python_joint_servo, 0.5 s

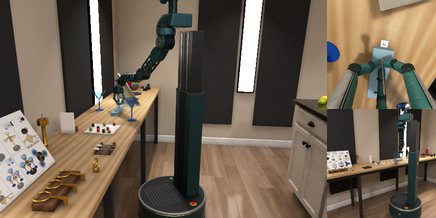R joints 73 40 45 19 -49 147, 273 -539 63, -3 -2 -100, -67 74 0, 12, tips 0 -14 152, 13 8 152, -11 7 152. Torso joints 754. Base. Camera 775 1612 593, -38 -89 -25, -92 39 1
arm.servo_j([1.266, 0.704, 0.784, 0.333, -0.861, 2.560])
arm.gripper.move(0.012)
arm.move_thumb(0.000, -0.014, 0.152)
arm.move_index(0.013, 0.008, 0.152)
arm.move_middle(-0.011, 0.007, 0.152)
torso.move(0.754)
base.move(0.000, 0.000, 0.000)

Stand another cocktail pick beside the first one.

arm.servo_j([1.229, 0.614, 1.156, 0.190, -1.060, 2.666])
arm.gripper.move(0.013)
arm.move_thumb(0.000, -0.015, 0.152)
arm.move_index(0.012, 0.008, 0.152)
arm.move_middle(-0.013, 0.007, 0.153)
